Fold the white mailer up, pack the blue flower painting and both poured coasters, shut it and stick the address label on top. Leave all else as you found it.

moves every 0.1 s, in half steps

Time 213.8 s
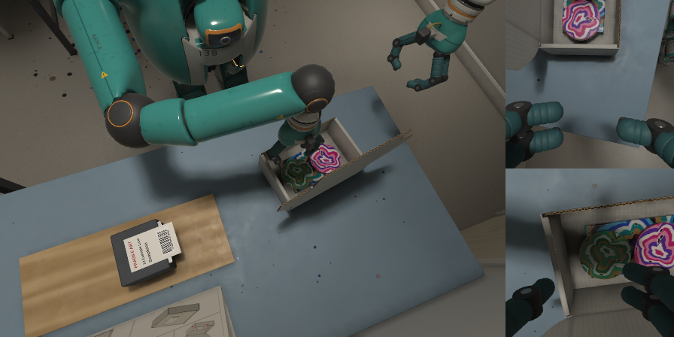C569 R530644318508600495593495535058t500461645i512536647m488535646e453603312 L591625356482597481453509588041t500530630i512472631m488472630e605572443

R476476499500588494500t500501500i500499500m500499500e474474485 L503500454504500500500
R476476499498588494500t500504500i500497500m500497500e478472487 L501498456
R476476499498588494500i500499500m500499500e480470489 L501498456502500502500
R476476495500586494500t500504500i500496500m500497500e480474491 L503498456502500502500
R472468487504578492500t500501500i500500499m500501500e472466489 L503498454504500502500
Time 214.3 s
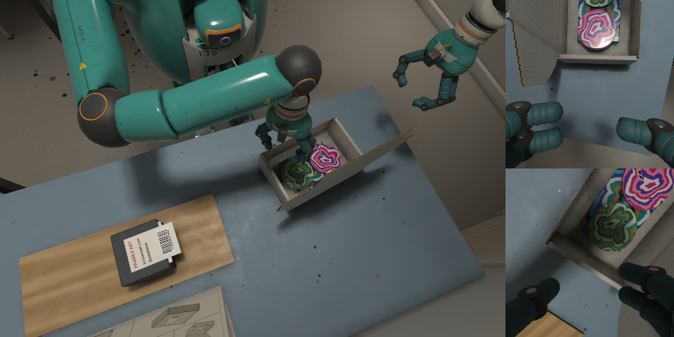C569 R523637317507599489590489457051t500465645i512533647m488533646e447595309 L592624344481597484453505588041t500530630i512472631m488472630e605574429

R465460477508566492500i500501500e460464487 L501500454
R461446455516552492500i500501500 L499500454502498500500
R466440433522540491500 L501498456502498500500
R484448414524534489500 L503498456504500502500
R508458404524532489500 L503500456
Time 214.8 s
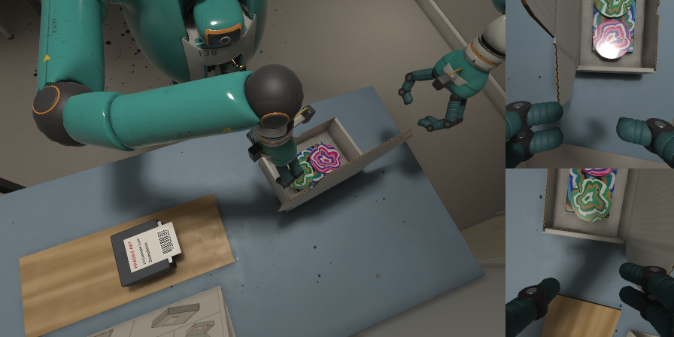C569 R516623300514599503563494422052t500465645i512534647m488534646e437589306 L592624332479597487453501588041t500530630i512472631m488472630e603576415

R531468403522532489500 L503500456502500500500
R540476411518530488500 L503498458502500500500
R529488443510518492500 L501498474
R511498480502506498500
L500500500
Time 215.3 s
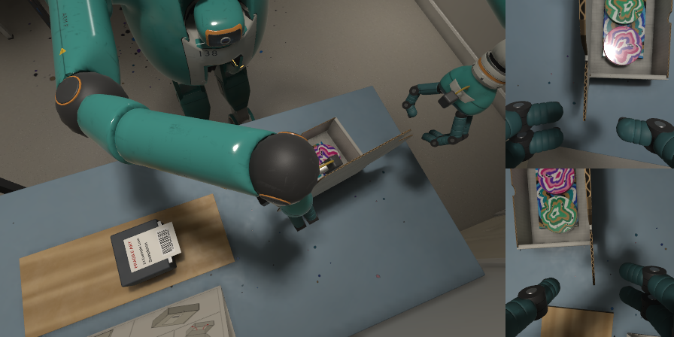C569 R523619285521597512548500412052t500465645i512534647m488534646e445585308 L593624324479597488453500588041t500530630i512472631m488472630e600576405

hold
R500504500t500503500i500497500m500497500 L500504500t500496500i500503500m500503500
R504524498t500505500i500495500m500495500 L496522496t500494500i500505500m500505500
R506544500 L492542494502498500500i500505500
R508550502t500504500i500495500m500495500 L490550494i500505500m500505500
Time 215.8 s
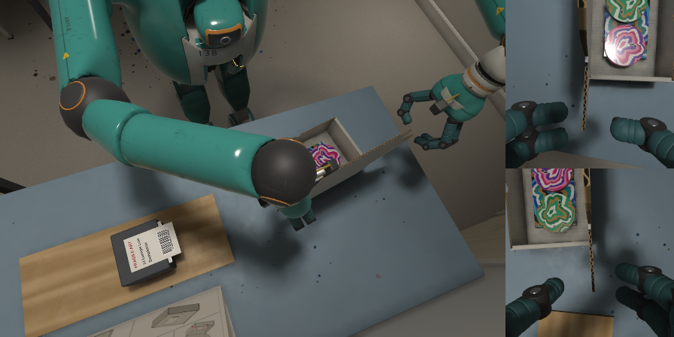C569 R523625285521597511548500412044t500469645i512530647m488530646e445588308 L592630324479597489452499588031t500524630i512476631m488476630e600579405

R508540504t500504500i500495500m500495500 L492542496500500500500t500498500i500505500m500505500
R508536504t500504500i500495500m500495500 L492536496i500505500m500505500e502508500
R508534504t500504500i500495500m500495500 L492532496t500498500i500505500m500505500
R506524504t500504500i500495500m500495500e500506500 L496522498t500497500i500505500m500505500
Rt500504500i500495500m500495500 Lt500496500i500505500m500505500
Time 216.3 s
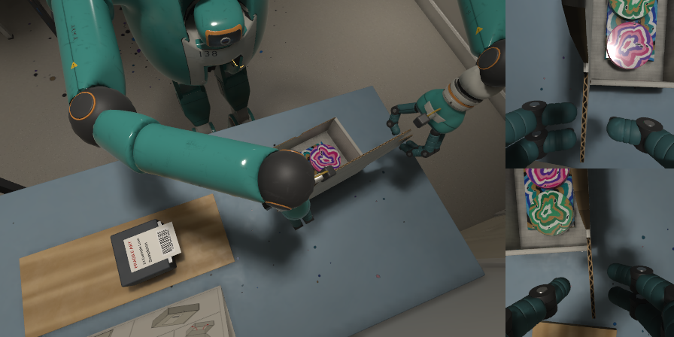C569 R525633286521597511548500412031t500475645i512523647m488523646e445593308 L590638323479597489452500588022t500521630i512483631m488483630e600582404

Rt500504500i500495500m500495500 Lt500496500i500505500m500505500
Rt500504500i500495500m500495500 Lt500496500i500505500m500505500
Rt500504500i500495500m500495500 Lt500496500i500505500m500505500
Rt500504500i500495500m500495500 Lt500496500i500505500m500505500
Rt500504500i500495500m500495500 Lt500496499i500505500m500505500
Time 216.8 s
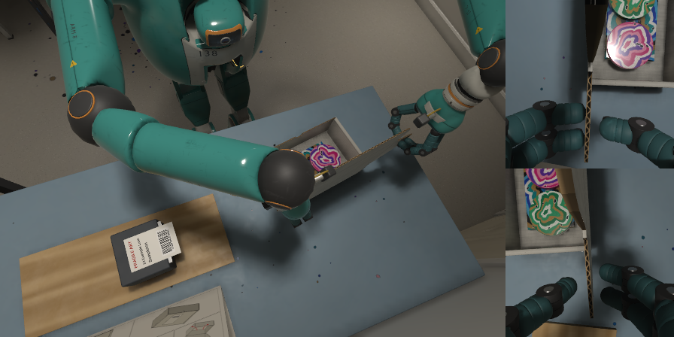C569 R525633286521597511548500412018t500481645i512516647m488516646e445593308 L590638323479597489452500588009t500516630i512490631m488490631e600582404

Rt500504500i500495500m500495500 Lt500495499i500505500m500505500
Rt500504500i500495500m500495500 Lt500495500i500505500m500505500
R498500500502504500500t500504500i500495500m500495500 L498500500500498500500t500496500i500504500m500504500
R498500506506520502500t500504500i500495500m500495500 L496500506506480502500t500496500i500501500
R496502512510540506500t500504500i500495500m500495500 L492502512510460506500t500497498i500503498m500503498
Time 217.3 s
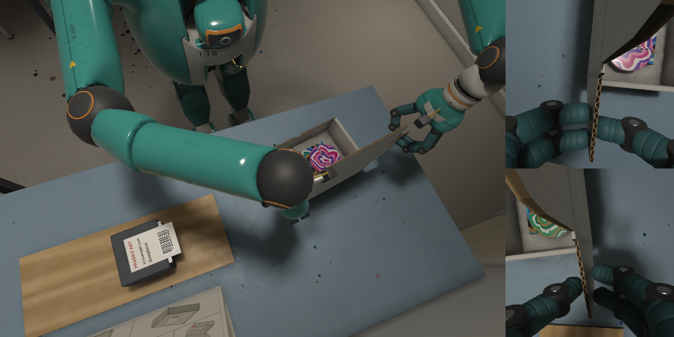C569 R525633287521597512539503408006t500487645i512509647m488509647e445593308 L589638324479597489443497582000t500511630i512494631m488494631e600581404

R494502516512550508500t500504500i500495500m500495500 L488504514512450508500t500493494i500507495m500507495
R494502516514550506500t500504501i500496500m500499500 L488504512512450510500t500489491i500510493m500511492
R498504518514550504500t500502499i500498499m500497498 L486502510512450510500i500508495m500511493
R500504518516552502500t500509495i500493496m500490495 L484502510512448512500t500488492m500512493
R501504520516552502500t500515491i500488493m500483492 L482502508510448514500i500508496
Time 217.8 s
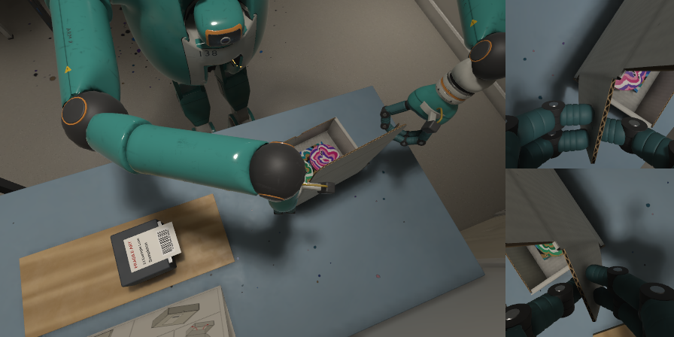C569 R524634291523596515492517402000t500490645i512504646m488509647e442595307 L586639327475596488413483546000t500511629i512495630m488493630e601581408

R503502520516550500500t500518490i500486493m500480491 L480502505510448514500
R505502520514550496500i500487494 L480502505508448516500
R507502520514548494500m500482492e476510495 L480502503506450516500
R510502518512546494500m500483493 L480504501506450516500
R512502518510542492500m500484493 L480504501504450516500
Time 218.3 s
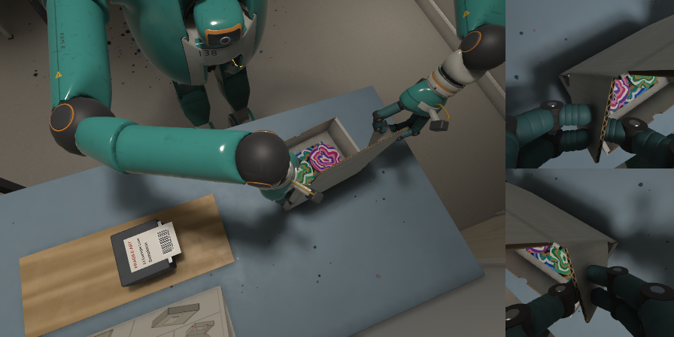C569 R525634296533593514451530418000t500490644i512504645m488507646e436598306 L581638328470593480405469501000t500511630i512494629m488494631e603580413

R514502516508542492500 L480504499502448514500e505490524
R516502516504542494500 L482504498502448510500
R518502516500540496500 L482504494502450506500
R520502517498540498500 L482504494502450504500
R522502515498544500500 L482504492500448502500
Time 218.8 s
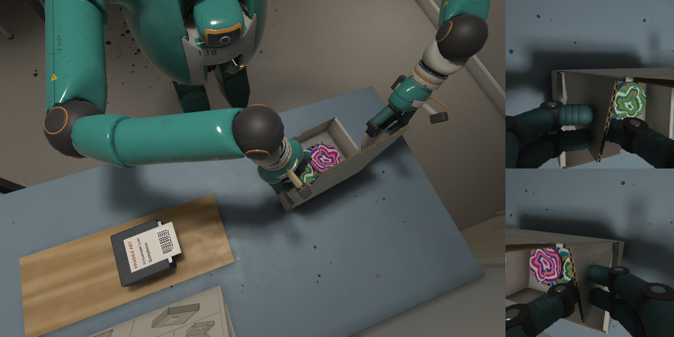C569 R528634299539592501424533443000t500490644i512505646m488506646e433600306 L577638327478592468417465456001t500512630i512494629m488494631e604577418

R522502515498544500500 L484504492500452502500
R509508520494526496500 L484510504494472500500t500486490i500508498
R495514530488504490500 L481516520486494496500
R487522536484492488500 L481522530482506494500
R487526536484490488500 L483526530482510494500
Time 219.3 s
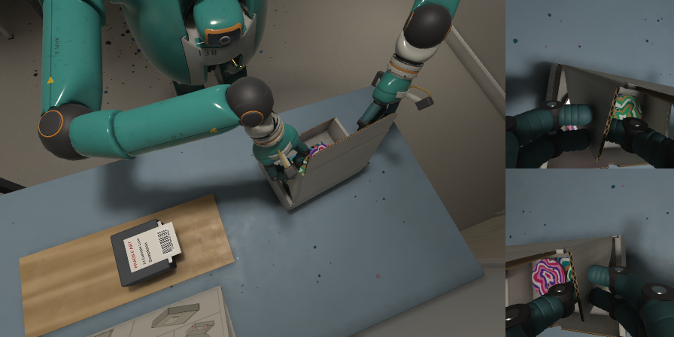C569 R527636305545589487419534452000t500490644i512505645m488506646e429602306 L572641331487589456423462448001t500512630i512494629m488494631e605576424

R489528534484488490500 L483528528482510494500
R489532534482486492500 L483532526482512492500
R491536532482486492500 L485534524482512492500
R491538532484486492500 L485536522484512490500
R493540528484486494500t500519490i500486495m500487494e482550510 L485538520484512490500
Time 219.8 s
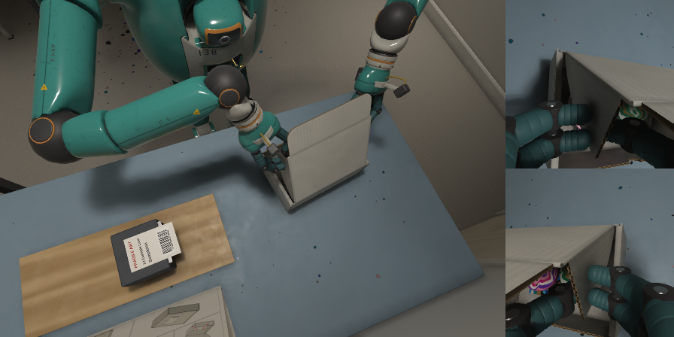C569 R522643313553581477427531440000t500490645i512506645m488505646e421609307 L569648338491581443416463460001t500512630i512494629m488494630e607578434

R493542526482486496500e486566516 L488540518484514488500
R495542524482486496500e487568520 L488540516484514488500
R495540520482486496500e485562524 L488536512486514486500
R500528514488490498500e492540516 L490524506492510492500
R504514508e498516508 L492510500
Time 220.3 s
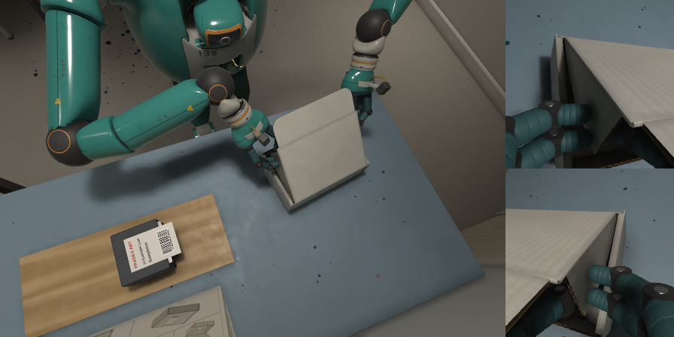C569 R520651317558575468432524431000t500490645i512507645m488504646e417624311 L568655342494575435410467470001t500512630i512493629m488495630e608583438

Ri500484494m500489494e502504502
Lt500486489i500509499
Rt500517491i500486495m500490495 L494502498500504500500
R504502502500490504500t500508496i500494498m500495498
R502498502498486510500t500499500i500500501m500501500e506496498
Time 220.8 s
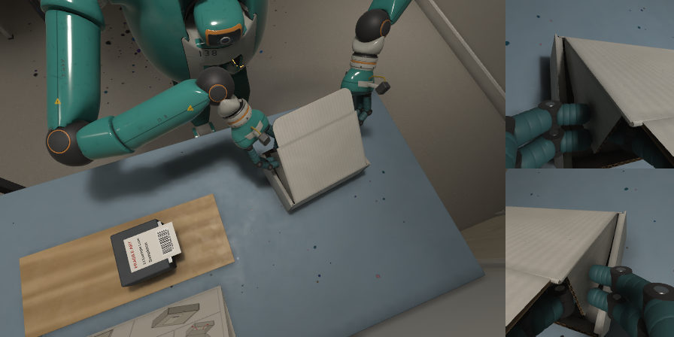C569 R520651317558575469433523430000t500489645i512507646m488504646e417624311 L567655342494575434410467471001t500512630i512493630m488495630e608584439

R502496502498488510500t500498500i500502500m500502500
R500494504t500497500i500503500m500503500e506510504
R485488522500496504500t500497500i500503500m500504500 Lt500485488m500510494
R467478543502498506500t500491500i500510500m500514500e498488494 L494504498
R447476527508510512500t500483500i500519499m500521499e490466488
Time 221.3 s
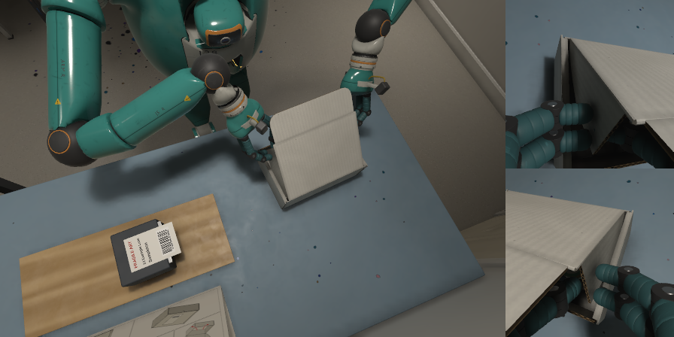C569 R515647323554579471434518427015t500482645i512515646m488513646e417623311 L567655341494575434410467471000t500512630i512494631m488495630e608583439

R432484488517526520500t500476500i500527499m500526500e484464488
R435480464517524526500t500473500i500528500m500529500
R449474463511508530500t500472500i500527500m500529500
R473462469499480532500t500473500i500526500m500529500 Li500506498
R493458480489452532500t500471499i500525500m500526500
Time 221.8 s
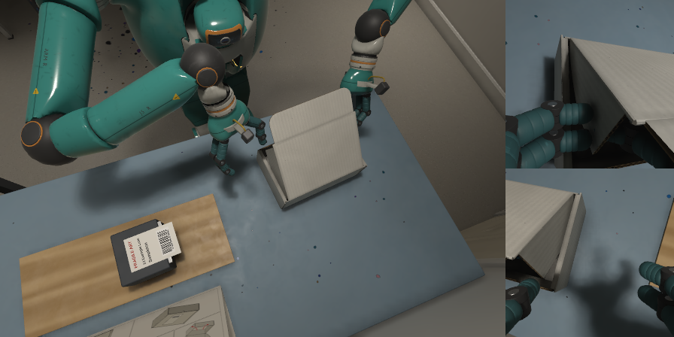C569 R502640315531592475429505429096t500442646i512555647m488555647e415612307 L567655341494575434410468471000t500512630i512494631m488495630e608584438

R504456486483436530500t500471496i500528497m500528497
R508454488483432530500t500472490i500528492m500528492
R510454490483434530500t500474485i500529486m500529486e528432493
R512454490483432530500t500479484i500526484m500526484e528428495
R514458492483432530500t500486488e528420499
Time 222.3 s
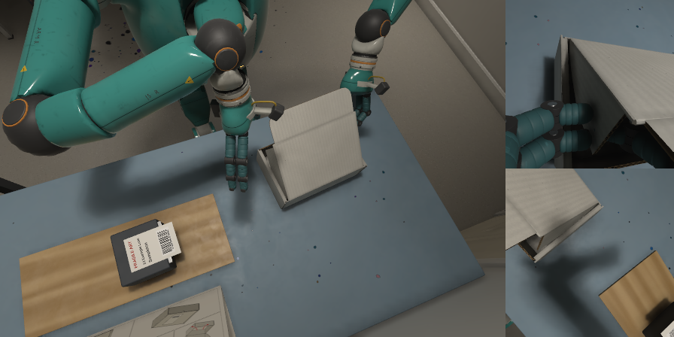C569 R504628312520595475487477403126t500403631i512596633m488596633e422595305 L567655341494575434410468471000t500512630i512494630m488495630e607583438

R518464494485434530500t500492493e532430501
R532466501487434526500
R550472509491430522500
R568478516493428520500t500500499 Lt500485487i500506499m500509495
R581488524495426520500
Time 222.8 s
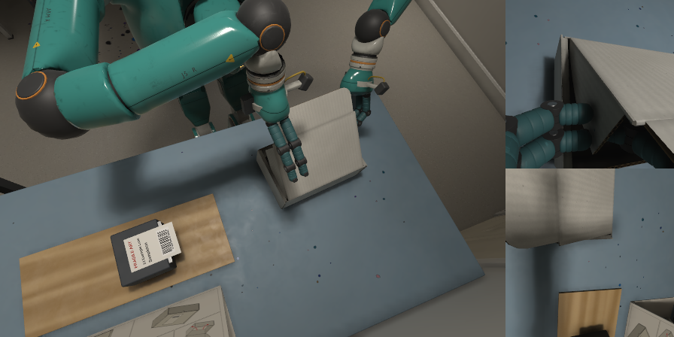C569 R516620315515596476553472420126t500398626i512601629m488602629e436582306 L567655341494575434410468471000t500512630i512494630m488495630e608584438

R589494528496426518500
R591496528498428518500
R591496530498428518500
R591496530498426516500
R591496530498426516500
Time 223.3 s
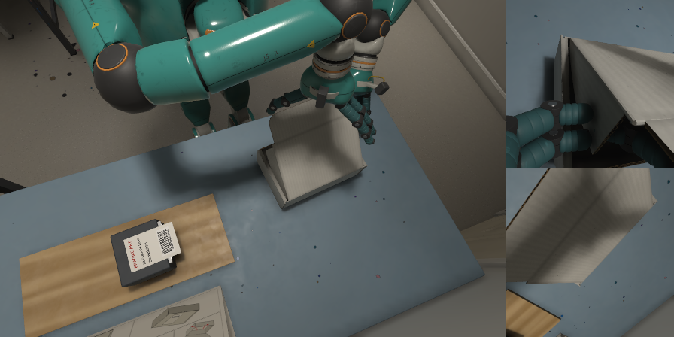C569 R541619323512598483595483473126t500399626i512601629m488602629e460579315 L567655341494575434410468471000t500512630i512494631m488495630e608584438

R589496528496428516500
R561498522496450512500
R526500509498478504500
hold
hold
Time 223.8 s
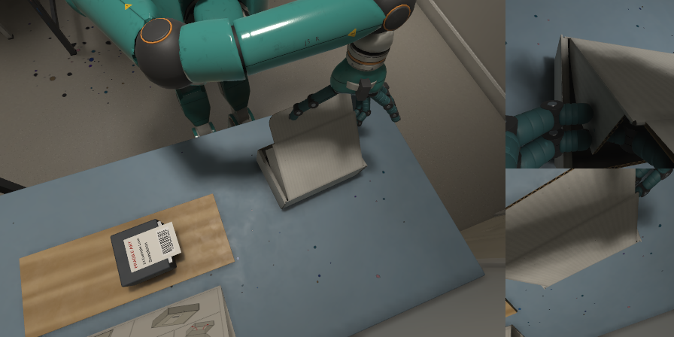C569 R551619327510598484599490502126t500399626i512601629m488602629e473577324 L567655341494575434410468471000t500512630i512494631m488495630e608584438

hold
R502500500500500500500
Rt500499500
Rt500504505i500496504m500495504 Lt500485486i500506499
Rt500513512i500486511m500486511
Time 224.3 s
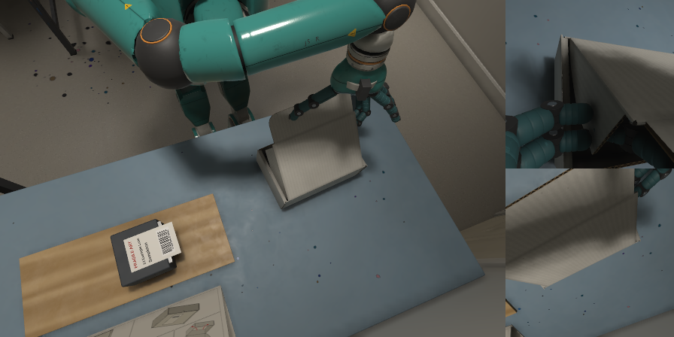C569 R552619327511598484599490502126t500400628i512600631m488600631e473577324 L567655341494575434410468472000t500512630i512494631m488495630e608584438

Rt500522517i500477515m500477515
Rt500523515i500476514m500477514
hold
hold
Rm500496502
